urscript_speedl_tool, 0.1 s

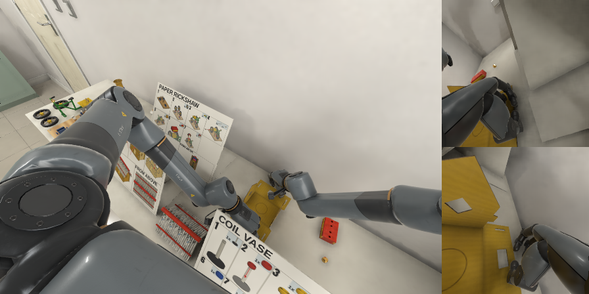R 233 706 385, 12 99 -4, -16 6 99, 9, tips 18 29 108, 26 65 109, 6 44 75, -13 40 67. L 85 709 216, 0 100 0, -90 0 43, 1, tips 19 -34 106, 25 -59 106, 6 -44 70, -13 -41 62. Base. Head 29 49. Camera 707, 0 75 66, 100 0 0

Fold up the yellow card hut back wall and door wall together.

speedl(in_tool([0.003, -0.003, -0.002, 0.00, 0.00, 0.00]), a=5) # right
rq_move(231) # right
set_thumb([0.000, 0.000, 0.000]) # right
set_index([0.000, 0.000, 0.000]) # right
set_middle([0.000, 0.000, 0.000]) # right
set_ring([0.000, 0.000, 0.000]) # right
speedl(in_tool([-0.004, 0.002, -0.057, 0.00, 0.00, 0.00]), a=5) # left
rq_move(232) # left
set_thumb([-0.003, 0.018, 0.006]) # left
set_index([0.001, -0.013, 0.006]) # left
set_middle([0.000, 0.000, 0.030]) # left
set_ring([0.000, -0.005, 0.019]) # left
set_base([0.000, 0.000, 0.00])
set_head([0.00, 0.00])
